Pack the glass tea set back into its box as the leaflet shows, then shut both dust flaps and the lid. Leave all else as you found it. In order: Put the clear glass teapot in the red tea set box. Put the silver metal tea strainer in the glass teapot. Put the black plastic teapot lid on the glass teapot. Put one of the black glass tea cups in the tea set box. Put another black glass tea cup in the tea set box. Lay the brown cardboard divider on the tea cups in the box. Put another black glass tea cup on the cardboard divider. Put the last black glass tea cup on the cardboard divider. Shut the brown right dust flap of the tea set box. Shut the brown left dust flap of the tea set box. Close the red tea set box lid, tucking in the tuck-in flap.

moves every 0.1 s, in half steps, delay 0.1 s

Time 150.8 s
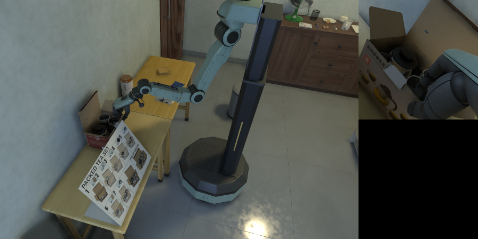C543 R418757525486599499402486489002t520540649i522570649m508552590r487548579e532735560

R495438531496512495500i500502501
R495432558496520491500i500503501
R493434582493528488500
R492452590492530486500
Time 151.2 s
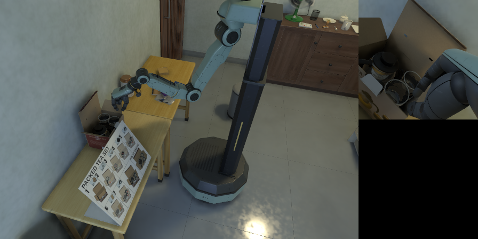C543 R417743535490599497401490500003t520540649i522572650m508552590r487548579e526732560

R494472589492530489500
R495490571493524490500
R498500551497518492500
R499504528499510496500
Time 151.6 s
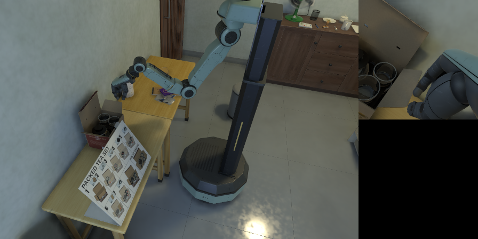C543 R416738552497600492402499520004t520540649i522572650m508552590r487548579e519730565

hold
hold
R500526500
R498550501
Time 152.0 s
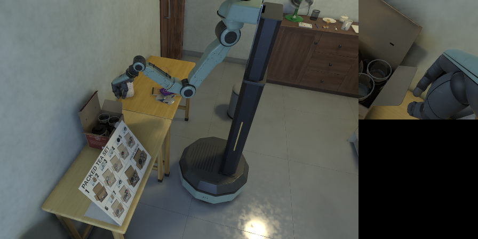C543 R415739554498600492403500523004t520540649i522572650m508552590r487548579e518729566

R500554500
R500540497
R497510485
R493482473
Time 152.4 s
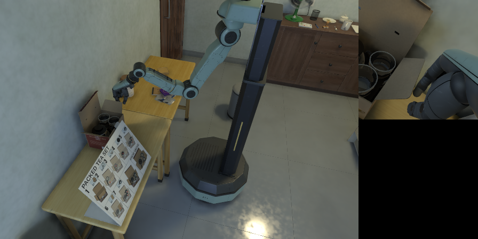C543 R415749553498600492403500523004t520540649i522572650m508552590r487548579e523732566

R492474466
R493476463
R489478458
R487484452
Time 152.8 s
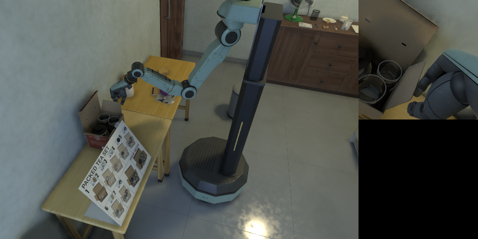C543 R414744546498600492403500523004t520540649i522572650m508552590r487548579e519730563

R486496443
R485510439
R485524442
R489538451
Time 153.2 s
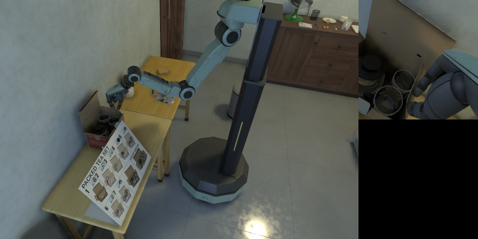C543 R410744533498600492403500523004t520540649i522572650m508552590r487548579e516727558

R491540464
R495532476
R497522490
R500514497
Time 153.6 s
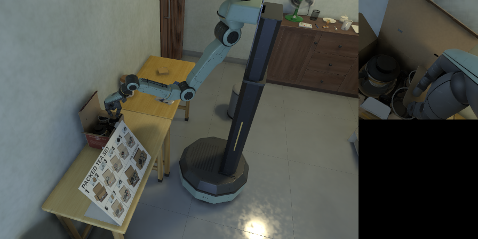C543 R409752526498600492403500523004t520540649i522572650m508552590r487548579e516726554

R501508502
R501506502
R500504500
hold
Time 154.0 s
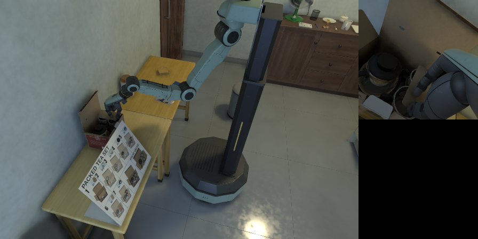C543 R409754526498600492403500523004t520540649i522572650m508552590r487548579e517727555

Ri499501500
hold
R499498498
R497480492498500501500
R491466482498500504500
R483480463497500510500
R478506449496500515500
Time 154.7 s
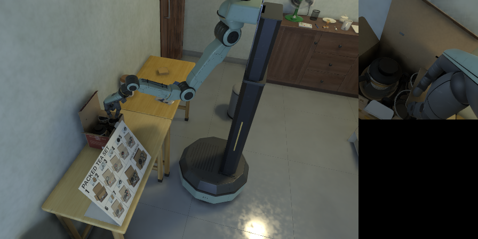C543 R408750523496600491403499523004t520540649i521573650m508552590r487548579e515726553

R484524457497498512500
R492530476
R502532486
R510526490
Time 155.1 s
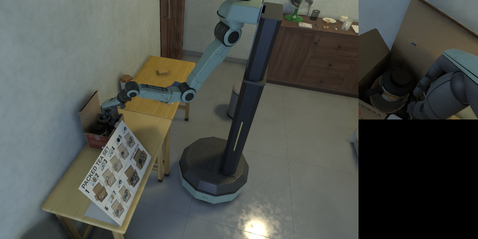C543 R404754515489599489403492522004t520540649i521573650m508552590r487548579e516726551

R520512490
R528494487
R529488486
R525486487
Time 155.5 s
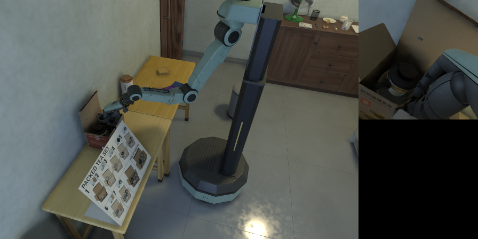C543 R408756512489599489403491522004t520540649i521573650m508552590r487548579e520728551

R514492492500500500500
hold
hold
hold
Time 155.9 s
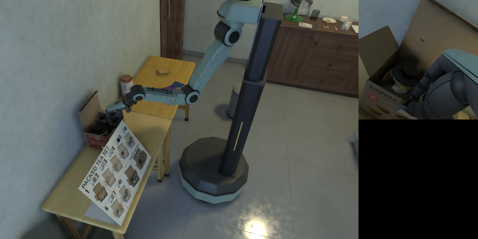C543 R411755510488599489403491522004t520540649i521573650m508552590r487548579e522729550

R496472495
R489446481
R476444448500500497500
R466458416502500493500
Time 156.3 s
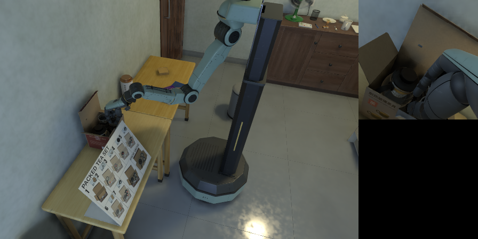C543 R410749509488599488403491523004t520540649i521573650m508552590r487548579e519727548

R459464401504500492500
R458470399502500493500
R464474407501500494500
R468480419501500494500
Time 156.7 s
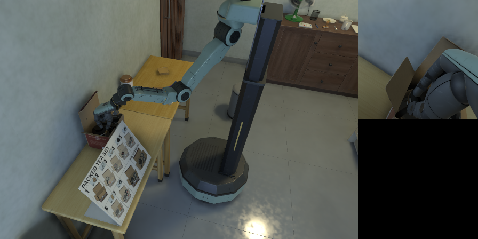C543 R402741488494599490403496522004t520540649i521573650m508552590r487548579e506712534

R473488436500500497500
R480500453500500497500
R489504476
R497500492
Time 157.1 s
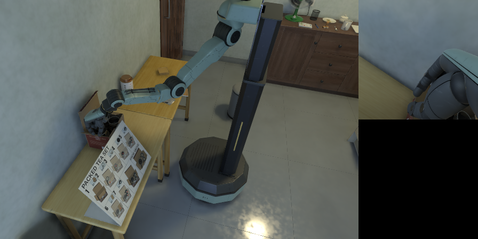C543 R396738473498600492403500523004t520540649i521573650m508552590r487548579e498696524

hold
hold
hold
hold
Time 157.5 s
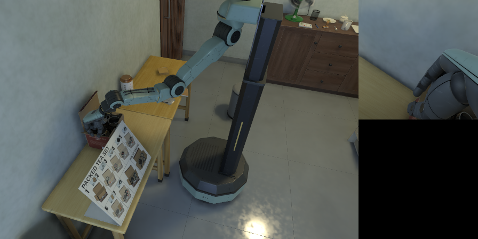C543 R396738472498600492403500523004t520540649i521573650m508552590r487548579e498695523

R498502501
hold
hold
R500526500
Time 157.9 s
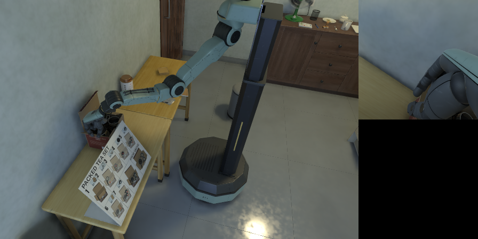C543 R396739472498600492403500523004t520540649i521573650m508552590r487548579e497695523

R500552500
R500554500
R498538501
R503510515
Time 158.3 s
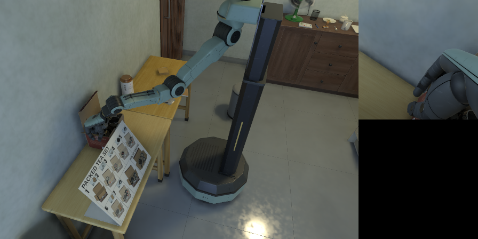C543 R396747472498600492403500523004t520540649i521573650m508552590r487548579e498696523

R509482528
R509472536
R508476538
R511480542
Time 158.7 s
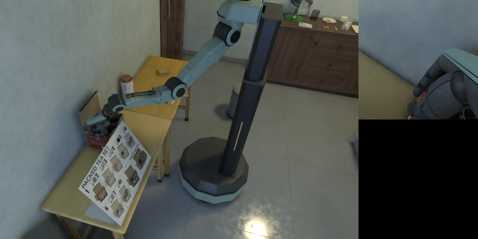C543 R397746477497600491403499523004t520540649i521573650m508552590r487548579e500701527

R512484546
R513496558
R515508564
R514524559
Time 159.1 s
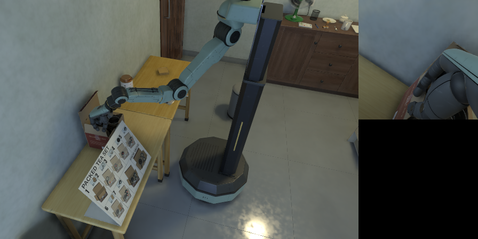C543 R399743488497600491403499523004t520540649i521573650m508552590r487548579e503708533

R511536549
R509538536
R506532525
R505524514
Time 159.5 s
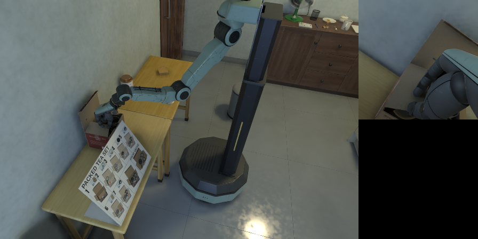C543 R402749499498600491403500523004t520540649i521573650m508552590r487548579e507716540

R501514504
R500508500
R500506500
R500506500
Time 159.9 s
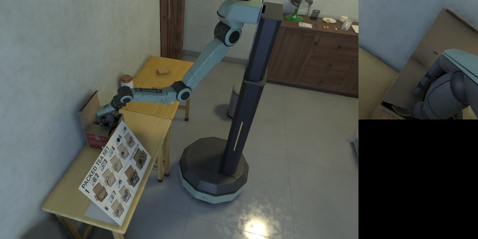C543 R402753501498600491403500523004t520540649i521573650m508552590r487548579e508717542

R500506500
hold
hold
R503496518490500503500
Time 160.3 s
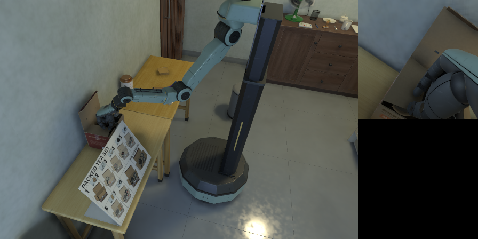C543 R402754501498600491403500523004t520540649i521573650m508552590r487548579e509717542

R506490535478502504500
R506496542476502505500
R506508538482500506500
R505510521490500503500
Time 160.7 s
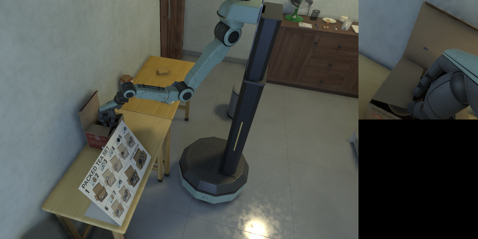C543 R403753507494597478403500523004t520540649i521573650m508552590r487548579e512722548

R501502502
R495486484
R493472470
R491462464
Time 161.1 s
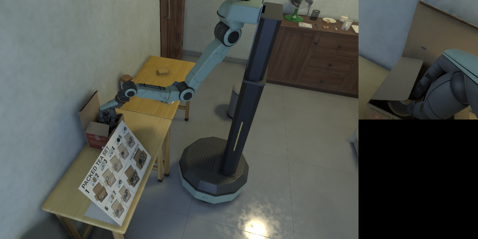C543 R403752506494597475403500523004t520540649i521573650m508552590r487548579e514724550

R490460460
R488462457
R487472452
R486484448
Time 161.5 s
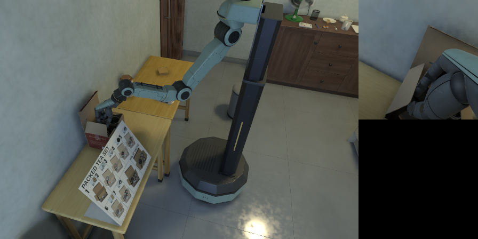C543 R401744497494597475403500523004t520540649i521573650m508552590r487548579e509719545

R487496445
R487506445
R488516447
R489526451
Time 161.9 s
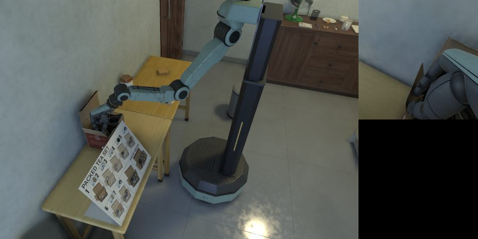C543 R398744485494597475403500523004t520540649i521573650m508552590r487548579e505712538

R489532458
R492534466
R494526475
R496494481
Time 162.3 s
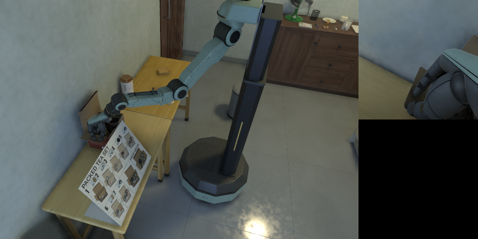C543 R396751476494597475403500523004t520540649i521573650m508552590r487548579e503707532

R497458485
R497448490
R500460493
R499476496
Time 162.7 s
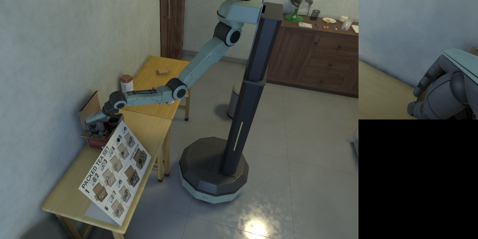C543 R395743473494597475403500523004t520540649i521573650m508552590r487548579e501704530

R499494498
hold
hold
hold
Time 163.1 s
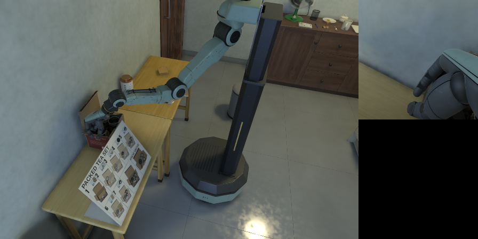C543 R395741472494597475403500523004t520540649i521573650m508552590r487548579e500703529

hold
hold
R501498502
hold
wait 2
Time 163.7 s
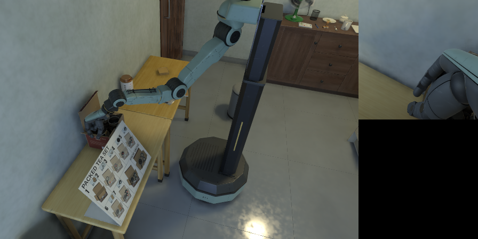C543 R395741472494597475403500523004t520540649i521573650m508552590r487548579e500703529

R499498496513500498500
R501500492525498494500
R503514490522498493500
R502534493516500495500
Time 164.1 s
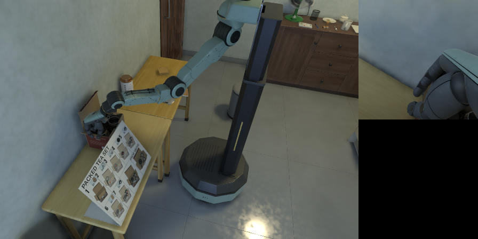C543 R395742472497599486403500523004t520540649i521573650m508552590r487548579e499699526

R499540498
R500532503
R505508516
R509482528
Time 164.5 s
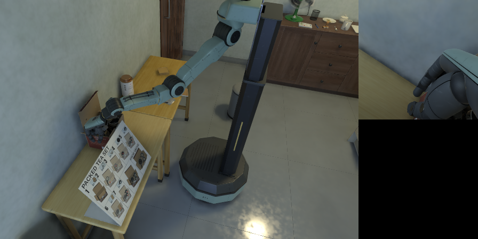C543 R396749472498600491403500523004t520540649i521573650m508552590r487548579e498695523

R509472533
R510474537
R509478543
R511484549
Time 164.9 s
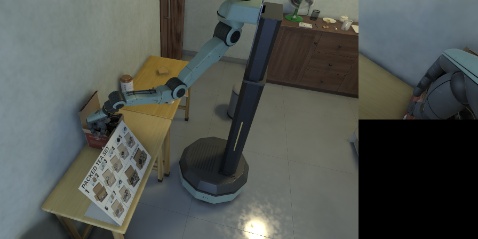C543 R398743480498600491403500523004t520540649i521573650m508552590r487548579e500702528

R514494557
R515506561
R514524559502500499500
R512536553
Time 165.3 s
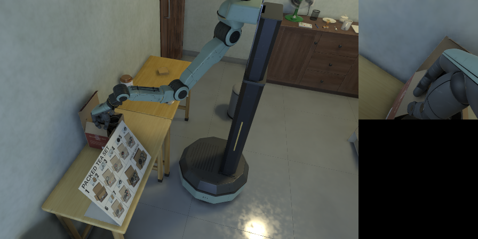C543 R401743493498600491403500523004t520540649i521573650m508552590r487548579e504710535

R510538540
R507532527
R504524512
R500514503
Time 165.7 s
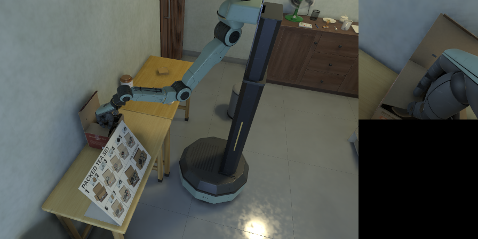C543 R403751501498600491403500523004t520540649i521573650m508552590r487548579e508716541

R500510500
R500508500
R500506500
hold
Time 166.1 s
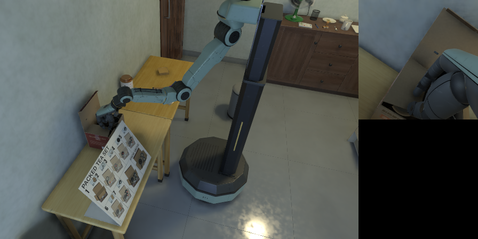C543 R402753501498600492403500523004t520540649i521573650m508552590r487548579e508717541

R501502502
hold
R500500500
hold
